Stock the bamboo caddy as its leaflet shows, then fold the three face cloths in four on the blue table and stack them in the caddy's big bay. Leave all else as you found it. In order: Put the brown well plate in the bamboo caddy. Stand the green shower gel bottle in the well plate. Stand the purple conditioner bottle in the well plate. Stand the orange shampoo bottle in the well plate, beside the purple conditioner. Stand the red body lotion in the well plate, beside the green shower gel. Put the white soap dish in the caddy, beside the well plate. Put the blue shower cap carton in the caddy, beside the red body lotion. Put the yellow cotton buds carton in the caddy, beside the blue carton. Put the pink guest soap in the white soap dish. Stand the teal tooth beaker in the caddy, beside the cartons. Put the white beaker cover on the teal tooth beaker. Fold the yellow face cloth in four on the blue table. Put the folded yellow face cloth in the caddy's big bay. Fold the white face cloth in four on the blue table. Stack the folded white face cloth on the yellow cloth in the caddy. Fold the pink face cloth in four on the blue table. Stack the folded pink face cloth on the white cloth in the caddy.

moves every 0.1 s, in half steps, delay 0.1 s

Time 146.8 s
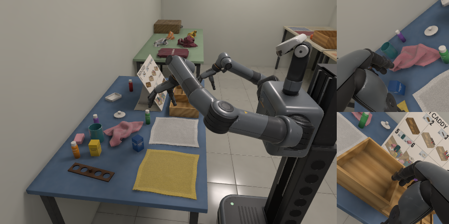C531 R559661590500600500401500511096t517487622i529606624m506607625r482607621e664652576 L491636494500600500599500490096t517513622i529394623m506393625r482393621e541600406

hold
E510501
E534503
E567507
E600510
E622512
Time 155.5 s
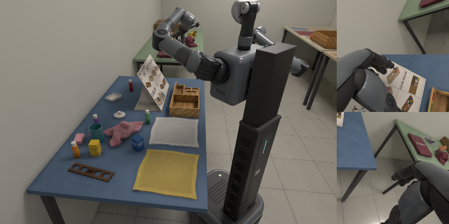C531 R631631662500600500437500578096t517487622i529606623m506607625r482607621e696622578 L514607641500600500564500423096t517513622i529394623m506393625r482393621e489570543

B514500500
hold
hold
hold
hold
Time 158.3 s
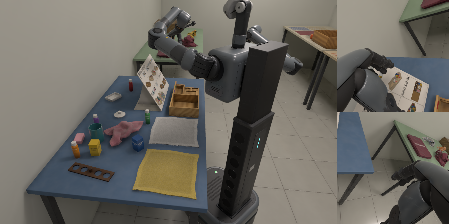C531 R627631667500600500437500578096t517487622i529606623m506607625r482607621e691622583 L511607646503600501564499423096t517513622i529394623m506393625r482393621e483572548

L513512499507488470500
L513514499508486461500
L513514499509482454500
L513510499507476446500
L511506498508472439500
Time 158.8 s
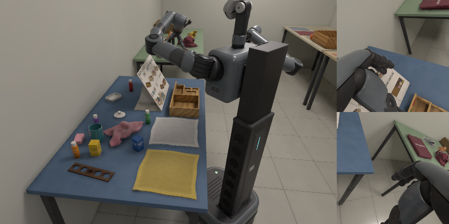C531 R627631667500600500437500578096t517487622i529606623m506607625r482607621e691622583 L516610647536593510571480432096t517513622i529394623m506393625r482393621e478581545

L505500496508466431500
L496494495505462425500
L483486493504458419500
L467480491502452412500
L451476489500448408500
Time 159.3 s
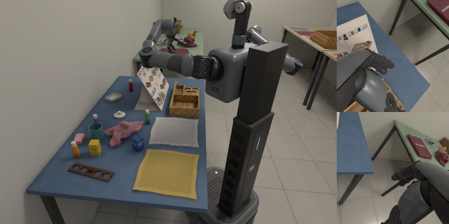C531 R627631667500600500437500578096t517487622i529606623m506607625r482607621e691622583 L517608647576556533565441452096t517513622i529394623m506393625r482393621e472594537

L432474485495446405500e485578439
L410474477493444401500
L392478468491444397500
L374484455489442393500
L359492442488442390500
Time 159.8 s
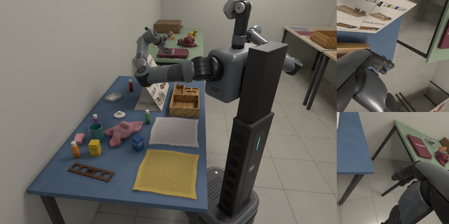C531 R627631667500600500437500578096t517487622i529606623m506607625r482607621e691622584 L496599643567487574507403477096t517513622i529394623m506393625r482393621e468613520

L349498429491444390500
L344506416494448389500
L346512402497450389500
L351516392500452391500
L362518384507454396500
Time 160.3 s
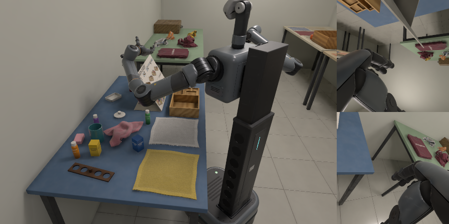C531 R627631667500600500437500578096t517487622i529606623m506607625r482607621e691622584 L453598623489463592429438467096t517513622i529394623m506393625r482393621e471627494

L372518377515456402500
L384516371518456407500
L395518366521458414500e546516417
L406520364524458419500e548508421
L416524364525460424500e549504427
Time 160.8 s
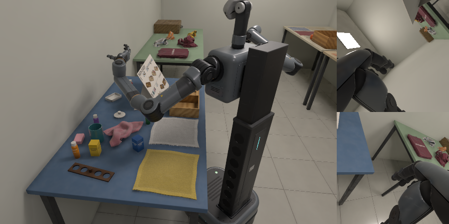C531 R627631667500600500437500578096t517487622i529606623m506607625r482607621e691622584 L418604588431493572428517433096t517513622i529394623m506393625r482393621e481633470

L429526367523460430500e549500432
L441528370523462435500e549496437
L454528377524464440500e546490440
L463526384523466445500
L473526394519468450500
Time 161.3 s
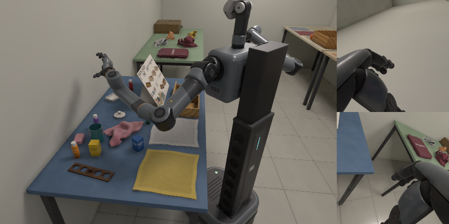C531 R627631667500600500437500578096t517487622i529606623m506607625r482607621e691622584 L399612552418531547482565426096t517513622i529394623m506393625r482393621e494631451

L482522405517472456500
L488520417517474460500
L493518425516476465500
L497516436512478469500
L499514447510482475500
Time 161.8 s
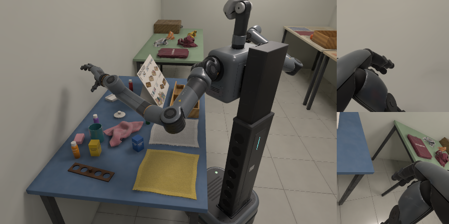C531 R627631667500600500437500578096t517487622i529606623m506607625r482607621e691622584 L394619527426557535529574440096t517513622i529394623m506393625r482393621e504625439

L501510458507486480500
L502508467506488485500
L502504477504492488500
L501504486503494492500
hold
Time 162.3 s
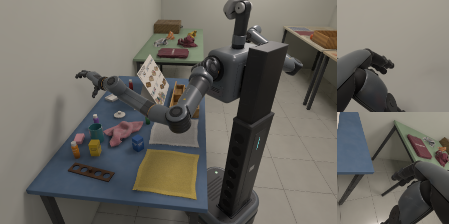C531 R627631667500600500437500578096t517487622i529606623m506607625r482607621e691622584 L395622515433568531550571451096t517513622i529394623m506393625r482393621e508620434

hold
L500500500
hold
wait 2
Lr501511501
Lr504542495
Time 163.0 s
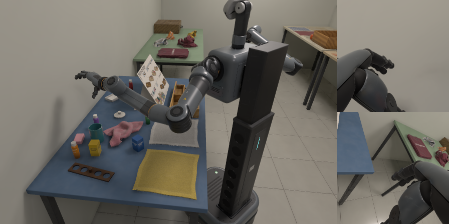C531 R627631667500600500437500578096t517487622i529606623m506607625r482607621e691622584 L395622515434568530551571452096t517513622i529394623m506393625r482396621e509621434

Lr505563468
Lr503550449
Lr501522454
hold
hold
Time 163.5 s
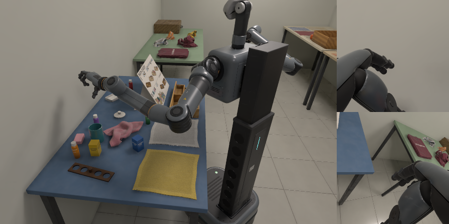C531 R627631667500600500437500578096t517487622i529606623m506607625r482607621e691622584 L395622515434568530551571452096t517513622i529394623m506393625r487460571e509621434

L501500498m500501500r500500498
L503504485499500494500t500494502i499506501m500506500
L506510468498498489500t500489502i499511501m500512500
L510516453496498485500t500488501i499512501m500512500
L512522442496498482500t500488500i499512500m500512500
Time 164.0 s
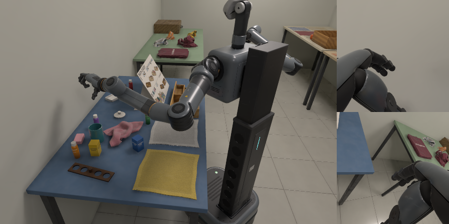C531 R627631667500600500437500578096t517487622i529606623m506607625r482607621e691622584 L396624510437572529555567451086t517505624i528403625m506402625r487460567e510617432

L513524435493496480500t500490500i499512500m500512500
L512528429492496477500t500488500i499511500m500512500e523414479
L509528430494496478500t500494500i500501500m500502500e522446486
L508530434494496478500t500501500i500501500m500501500e524486490
L510534435494496478500t500498500i500502500m500502500e516502495
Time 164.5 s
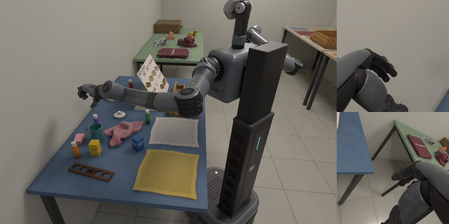C531 R627631667500600500437499578096t517487622i529606623m506607625r482607621e691622584 L400633490453586522570551450059t517491624i527416625m506415625r487460567e518598425

L512538432493496475500t500493500i500504500m500505500r500500499e519506494
L510538428493496475500t500501500i500500499m500501500e515516496
L509538430493498475500t500501500i500501500m500501500r500501500e507530500
L508540431492498477500t500500499r500500501e502540504
L508542431492498477500t500498500e500546507
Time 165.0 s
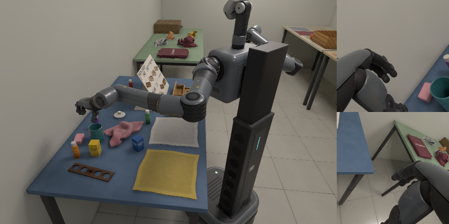C531 R627631667500600500437499578096t517487622i529606623m506607625r482607621e691622584 L403643471473595515580531449054t517489624i527419625m506419625r487460567e521604425

L508546431493500480500e495552511
L508546431490504483500e494556515
L507548433491506486500e488548516
L506550435491506486500e486526512
L504552436489506487500e482506507
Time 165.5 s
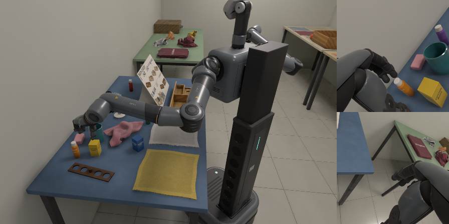C531 R627631667500600500437500578096t517487622i529606623m506607625r482607621e691622584 L406657452489599508582514445052t517488624i527419625m506419625r487460567e519616429

L502550440491506489500
L503546445491506489500
L503542452493504490500
L501536461493504492500
L501530468495504494500
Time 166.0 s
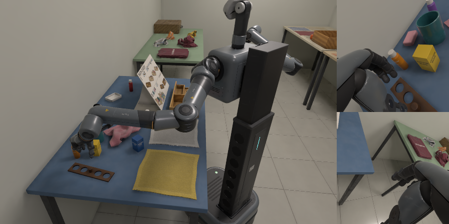C531 R627631667500600500437499578096t517487622i529606623m506607625r482607621e691622584 L407668438498600502580503441052t517488624i527419625m506419625r487460567e514617430

L501516481
L500506493498500499500
hold
hold
L502512507i500501500m500501500
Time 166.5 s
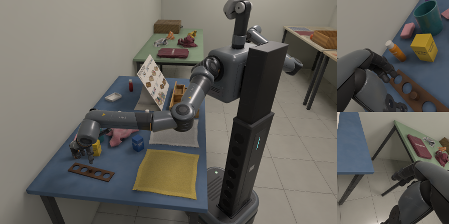C531 R627631667500600500437499578096t517487622i529606623m506607625r482607621e691622584 L407671435500600500579500439052t517488624i527419625m506419625r487460567e512617432

L503526510t500496500i500505500m500505500
L503536510
L503538510t500496500i500504500m500505500
L502540507t500499500i500501500m500501500r500500499
L501540506t500494499i500504499m500503499
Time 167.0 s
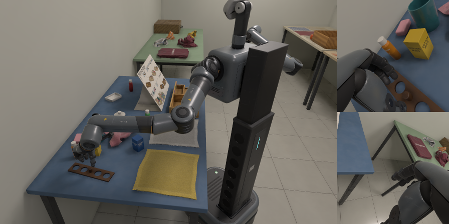C531 R627631667500600500437500578096t517487622i529606623m506607625r482607621e691622584 L407679437500600500579500439043t517484624i526424625m506424625r487460567e512620432

L500538503t500498500i500501500m500501500
L500534500t500497500i500502500m500502500
L500528500t500501500i500499500m500499500e496504505
L502524501
L502520501m500499500
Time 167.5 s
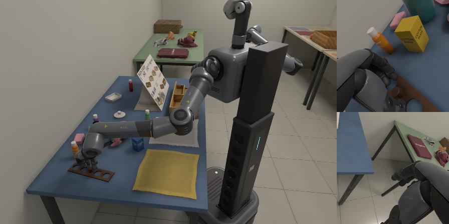C531 R627631667500600500437500578096t517487622i529606623m506607625r482607621e691622584 L408688438500600500579500439039t517481624i526426625m506426624r487460566e511624434

L500516500
L500510500
hold
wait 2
Lt500495500i500504500m500505500
hold
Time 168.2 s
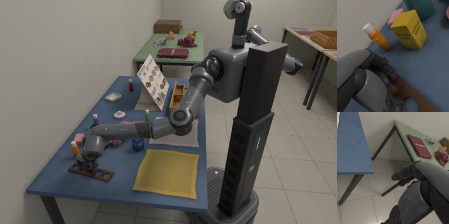C531 R627631667500600500437500578096t517487622i529606623m506607625r482607621e691622583 L408691438500600500579500439040t517482623i526425624m506425624r487460566e511625435

Lt500495500i500504500m500505500
Lt500496500i500504500m500505500
Lt500496500i500504500m500505500
Lt500496500i500504500m500505500
Lt500496500i500504500m500505500
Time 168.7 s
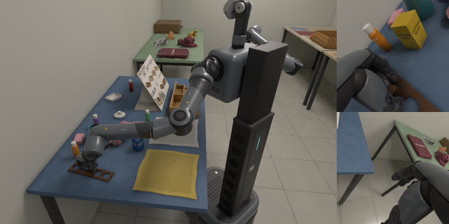C531 R627631667500600500437500578096t517487622i529606623m506607625r482607621e691622583 L408691438500600500579500439026t517475624i525432624m506433624r487460566e511625435

Lt500496500i500504500m500505500
Lt500496500i500504500m500505500
Lt500496500i500504500m500505500
Lt500496500i500504500m500500499
Lt500495500i500504500m500499500
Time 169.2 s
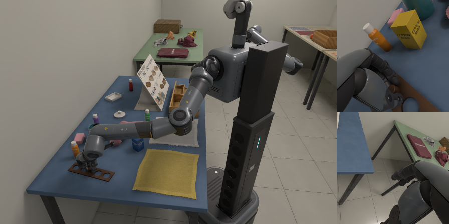C531 R627631667500600500437500578096t517487622i529606623m506607625r482607621e691622583 L408691438500600500579500439014t517470624i525438624m506440625r487460566e511625435

Lt499500500i500504500
Lt500499500i500501500
Lt500492498i500503499m500504498
Lt502484495i500505498m500507497r500500497
Lt502480493i499508497m500509496
Lr500500497
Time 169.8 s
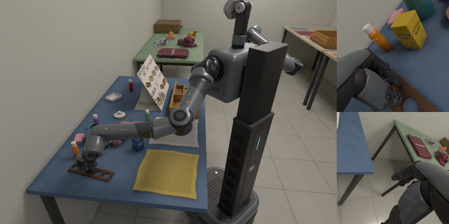C531 R627631667500600500437500578096t517487622i529606623m506607625r482607621e691622583 L408691438500600500579500439010t517466624i525441624m506439624r487460566e511625435

Li499508497m500509496r500500497
Lt502483494r500500497
Lr500500497
hold
Lr500499497
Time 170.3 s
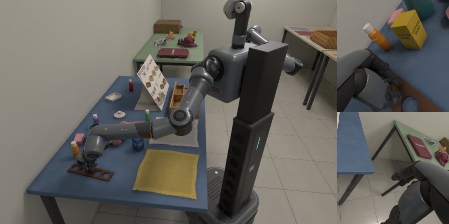C531 R627631667500600500437500578096t517487622i529606623m506607625r482607621e691622583 L408691438500600500579500439008t517465623i525442624m506439624r487460560e511625435

hold
hold
Lr500499499
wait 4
L500486500
L500472500
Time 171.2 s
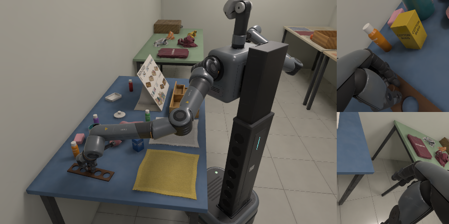C531 R627631667500600500437500578096t517487622i529606623m506607625r482607621e691622583 L408691438500600500579500439008t517465623i525442624m506439624r487458557e511625435

L500458500
L500446500
L502432501500504500500
L502422504500508500500
L505416511500512500500
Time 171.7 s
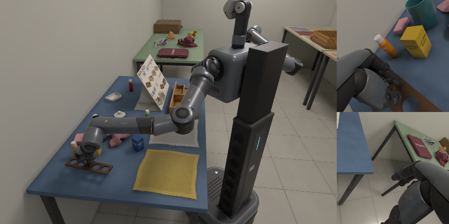C531 R627631667500600500437500578096t517487622i529606623m506607625r482607621e691622583 L408677438500600500578500438008t517465623i525442624m506439624r487458557e513619432

L509418519500516500500e499466487
L510424530503522500500
L513434539503526500500
L515448551506528502500
L516460559508530503500
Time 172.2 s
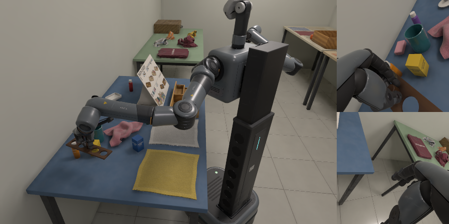C531 R627631667500600500437500578096t517487622i529606623m506607625r482607621e691622584 L410658444500600501567501426008t517465623i525442624m506439624r487458557e513613430

L518468570508530503500
L518470577508530503500
L518476580508528503500e492502504
L518482585508526503500e492500504
L518486585508524503500e491504506
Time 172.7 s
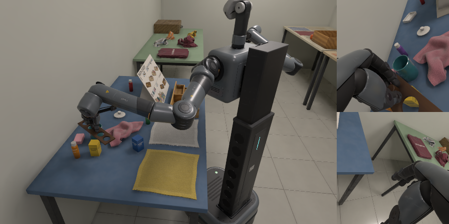C531 R627631667500600501437500578096t517487622i529606623m506607625r482607621e691622584 L415649464497600508544508411008t517465623i525442624m506439624r487458557e512614430

L518488585508522503500e487506508
L518490585507522500500e486506509
L517492582506520502500e483504510
L516494573506516502500
L513498564504514501500
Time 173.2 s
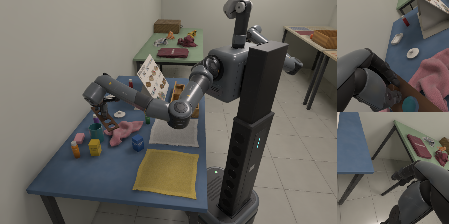C531 R627631667500600500437500578096t517487622i529606623m506607625r482607621e691622583 L420646487497599514524514404008t517465623i525442624m506439624r487458557e508615433

L510498551504512501500
L508498540503508502500
L504500522502504501500
L502500507
hold
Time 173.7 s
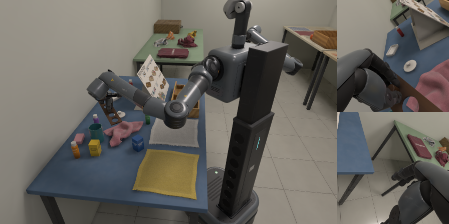C531 R627631667500600500437500578096t517487622i529606623m506607625r482607621e691622583 L422646500498599517515517403008t517465623i525442624m506439624r487458557e505616435

hold
L508504506500508500500
L516508512499516502500
L524512518497522500500
L532516521497526500500e494496501
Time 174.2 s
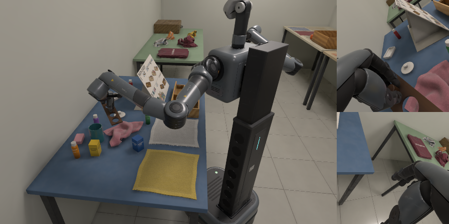C531 R627631667500600500437500578096t517487622i529606623m506607625r482607621e691622583 L424647501498599517509517402008t517465623i525442624m506439624r487458557e505616435

L536516526496528502500
L540516529496532502500
L541514535496534502500
L543514536497534500500
L543512539497534500500
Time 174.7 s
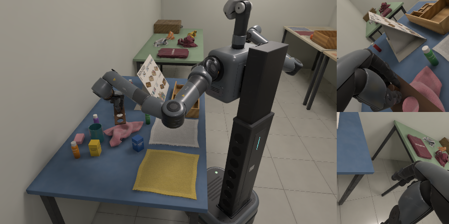C531 R627631667500600500437499578096t517487622i529606623m506607625r482607621e691622584 L434651508501599513481513403008t517465623i525442624m506439624r487458557e503616436

L545512540496532502500e484490508
L547510544496532502500
L547510544496534502500
L546508546496534502500
L547506547497534500500
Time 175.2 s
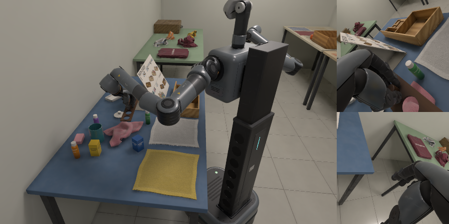C531 R627631667500600501437500578096t517487622i529606623m506607625r482607621e691622583 L447655519503600509452509413008t517465623i525442624m506439624r487458557e498614439

L548506550497534500500e471486519
L550504551496532502500t503483494i499509497r500499499e465478524
L551502552496532502500
L553502553497532500500
L553500556497528500500
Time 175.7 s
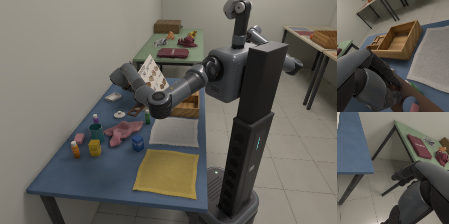C531 R627631667500600500437500578096t517487622i529606623m506607625r482607621e691622583 L460656532503600504427505432008t517465623i524442624m506439624r486457556e489610445

L555498557499520502500
L560496561499512502500
L562494565e474496533
L561492566e474500536
L559492568502500501500
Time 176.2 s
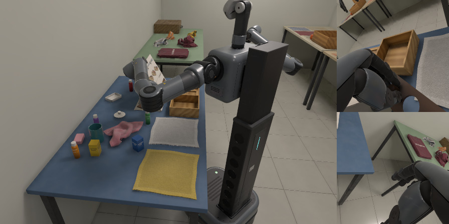C531 R627631667500600501437499578096t517487622i529606623m506607625r482607621e691622584 L477656550503600500416502445008t518465623i524442624m506439624r486457556e479608457

L560492571
L556492573
L552494575
L551496577501494498500
L548500580500486500500
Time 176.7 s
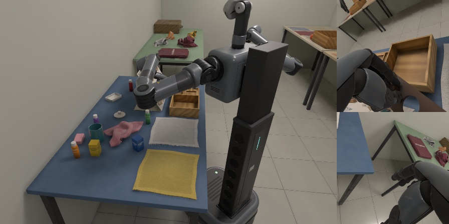C531 R627631667500600501437500578096t517487622i529606623m506607625r482607621e691622584 L492654569502600500416502445008t518465623i524442624m506439624r486457556e472616473

L545502580502482501500
L546502580502480501500
L544504579503478500500
L543506581503478500500
L542510582500480500500
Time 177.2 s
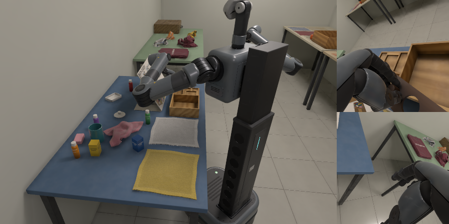C531 R627631667500600501437500578096t517487622i529606623m506607625r482607621e691622584 L504655591501600500427501432008t518465623i524442624m506439624r486457556e470624492

L540512584500480500500
L539514583503478500500
L536516583503478500500
L533518584502476501500
L527522582502476501500
